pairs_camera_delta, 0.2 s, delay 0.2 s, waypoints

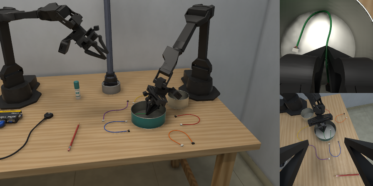R -135 -146 875, 67 67 33, -1 45 -89, 66. L 37 88 1021, -35 87 34, -27 -44 86, 0. Camera 566, 0 -89 -46

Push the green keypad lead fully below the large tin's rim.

R: position x=+1 y=+1 z=-1 rotation rx=+0.0 ry=+0.1 rz=+0.0 | L: position x=+0 y=+2 z=+2 rotation rx=+0.1 ry=-0.9 rz=+0.8 grip=-1
